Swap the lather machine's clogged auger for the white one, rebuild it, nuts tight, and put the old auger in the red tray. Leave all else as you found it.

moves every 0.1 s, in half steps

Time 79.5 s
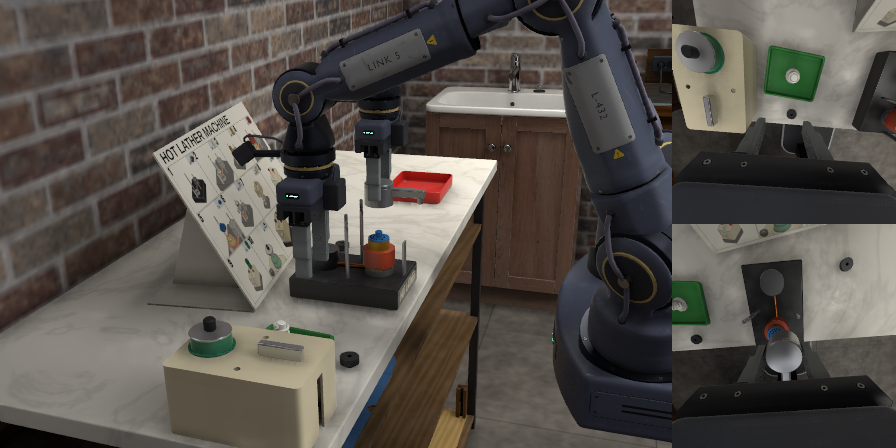C520 R515593552500600500533500594047e589513569 L491599488500600500534500594052e560510468

R513476602500502500500 L543504604e515498537
R514488608 L544504606e513500541
R516502607 L546502605e512502544
R515516605 L546504605e512504548
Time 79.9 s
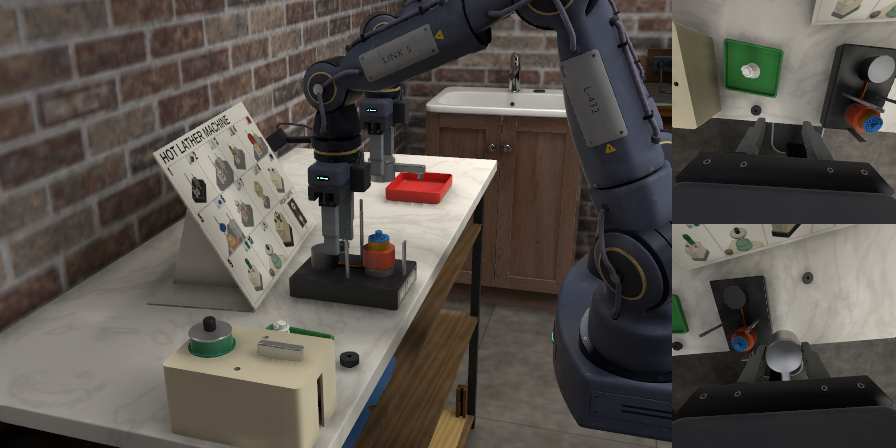C520 R518591575500600500534500594047e594512578 L500600510500600499533500594052e563510477

R513536593 L545504603e511506551
R510558579 L543504604503502501500e510510553
R508582550 L542504600
R504598525 L543504599
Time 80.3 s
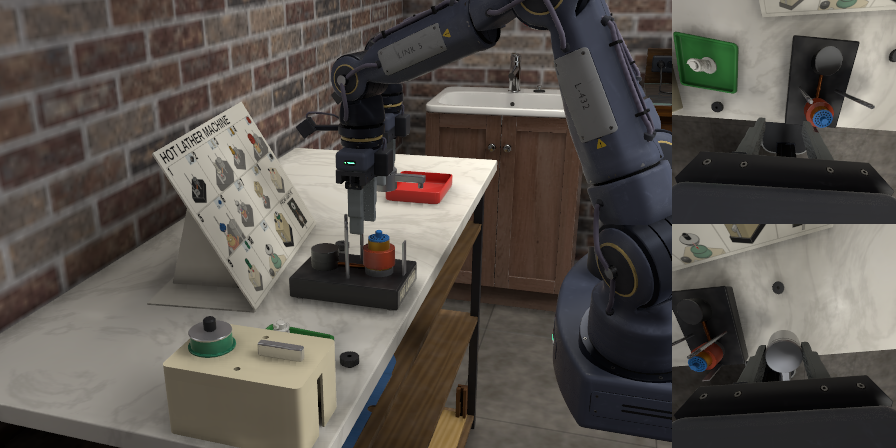C520 R520604592500600500534500594047e592515583 L509601533500600500534500594052e566511488

R503602505 L536502581
R502602499 L527502560
R501590497 L514500531
R501578497
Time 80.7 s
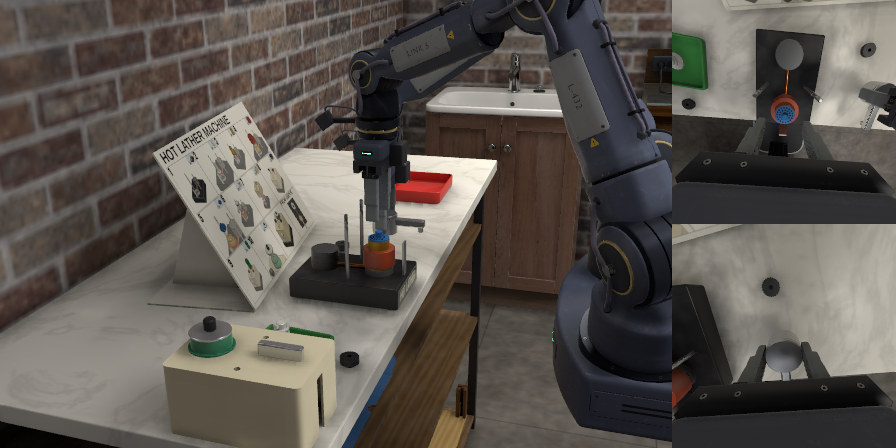C520 R520625593500600500534500594047e583521585 L515602546500600500534500594052e567514496

R503552496 L502498499
R504532498500500500514 L503498496500500500500
R502512499
L502498499
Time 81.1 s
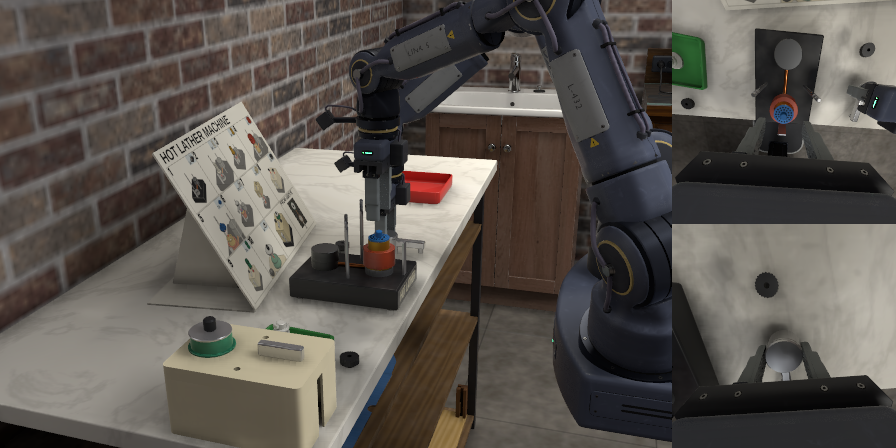C520 R520634593500600500534500594053e579524586 L515602546500600500534500594052e568514496

hold
hold
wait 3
R501498497 L500500496
hold
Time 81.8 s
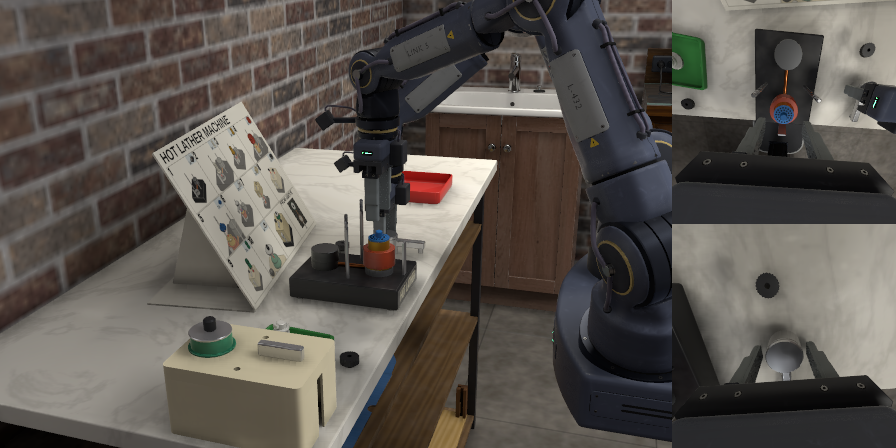C520 R520634592500600500534500594061e579524586 L515602546500600500534500594052e567514496

hold
R501500497
hold
R501494497 L501502497
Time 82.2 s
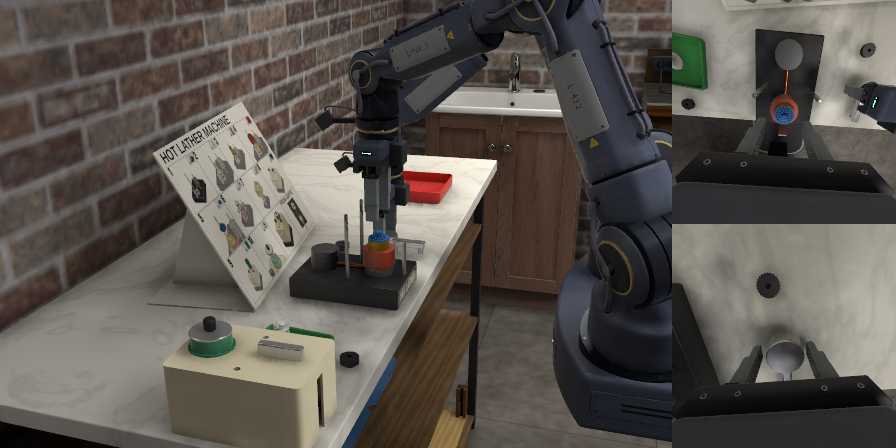C520 R520634592500600500534500594061e579524586 L514602546500600500534500594052e567514496

R502468499 L504516498
R502436499 L504534498
R502410499 L504546498
R501398497 L504552498
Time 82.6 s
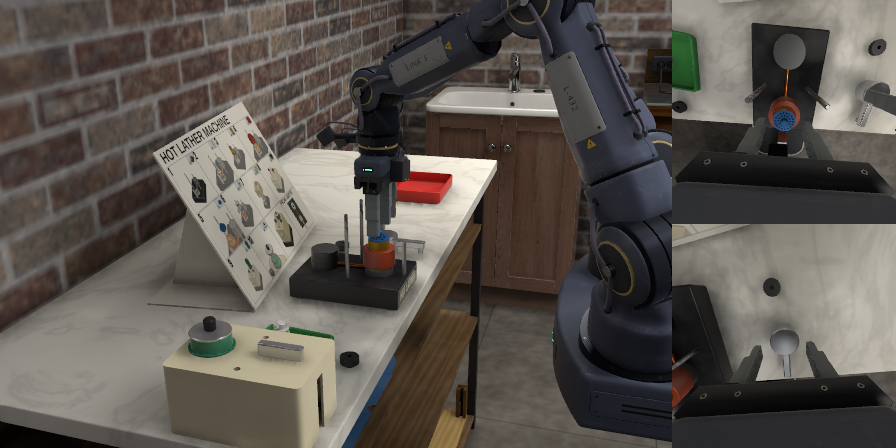C520 R520619592500600500534500594061e585520585 L515610546500600500534500594052e566515498

R501410497 L502544499
R502432499 L501530497
R501462497 L501514497
R501486497
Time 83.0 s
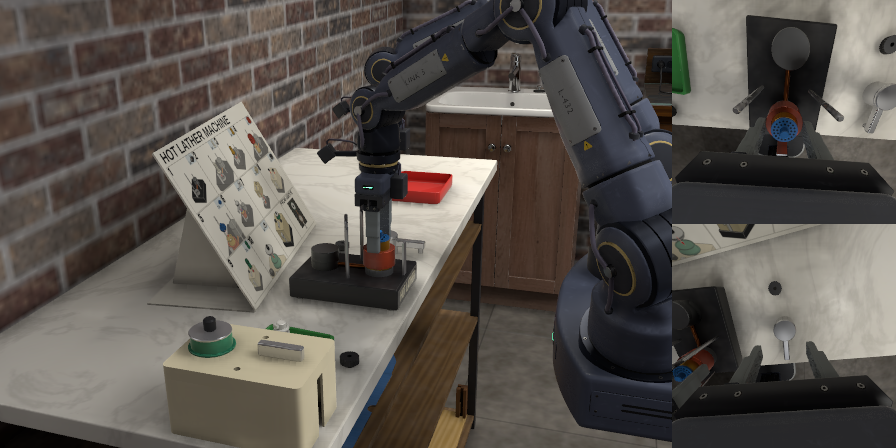C520 R520607592500600500534500594061e591516584 L515616546500600500534500594052e564517500

hold
L502498499500498500460
L502500499500498500460
L501500497500500500460
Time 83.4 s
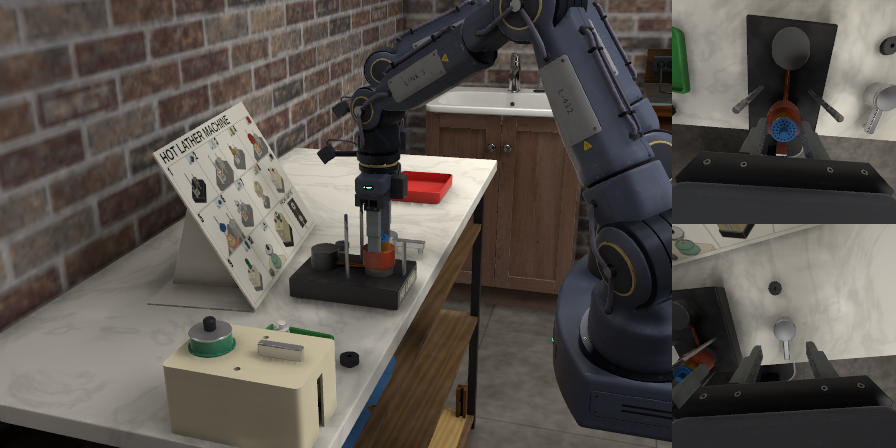C520 R520607592500600500534500594061e591516584 L515616546500600500533500594039e565517500

L501498497500500500460
L501498497500500500490
L501498497500500500490
L502498499500500500490
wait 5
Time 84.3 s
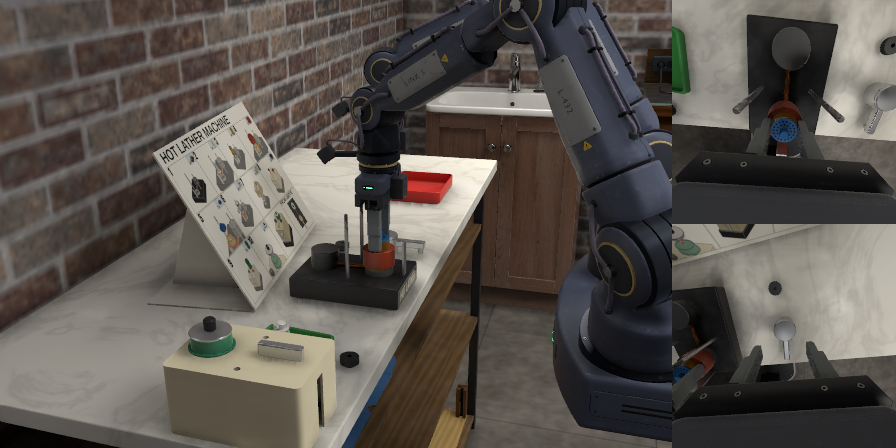C520 R520608592500600500534500594061e591516584 L515616546500600500533500594036e564517500

L501480497
L501460497
L502448499
L502444499
